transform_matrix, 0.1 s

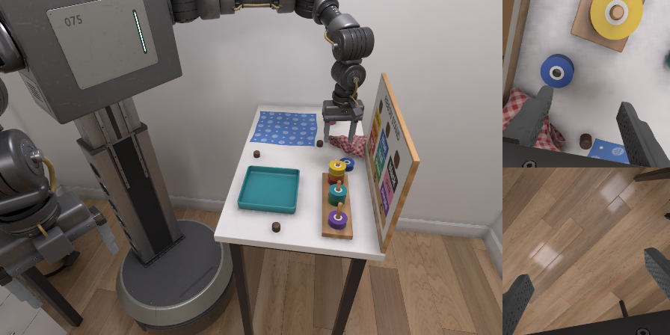R 484 -314 1048, 0 0 -100, 0 100 0, 110. L 518 445 909, 0 -1 -100, -78 -63 0, 64. Base. Camera 878 -302 1451, -55 54 -63, 73 68 -6
right matrix: -1.000 0.000 -0.001 0.484 0.000 1.000 -0.001 -0.314 0.001 -0.001 -1.000 1.048; gripper: 0.110
left matrix: 0.632 -0.775 0.004 0.518 -0.775 -0.632 -0.005 0.445 0.007 0.000 -1.000 0.909; gripper: 0.064
base: 0.000 0.000 0.000

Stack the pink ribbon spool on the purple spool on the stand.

right matrix: -1.000 0.000 0.000 0.484 0.000 1.000 0.000 -0.315 0.000 0.000 -1.000 1.048
left matrix: 0.652 -0.758 0.000 0.490 -0.758 -0.652 -0.001 0.488 0.001 0.001 -1.000 0.900
